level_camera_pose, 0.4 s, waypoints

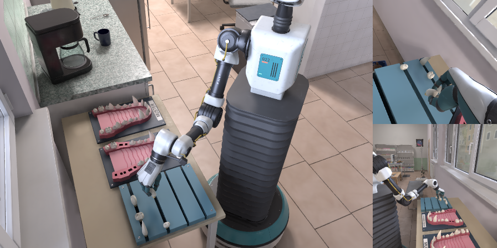R -136 1080 741, -1 100 -1, -63 -2 -77, 6, tips 15 31 124, 16 60 125, 6 44 66, -10 41 58, -21 40 53. Base. Camera 1145, 0 69 72, 100 0 0
R466770435499600499437498423006t500500500i500500500m500500500r500500500l500500500 B500500500

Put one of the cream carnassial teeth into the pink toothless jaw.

R454770454500600498497498400000t501509497i501493498m500501497r500501498l500502498
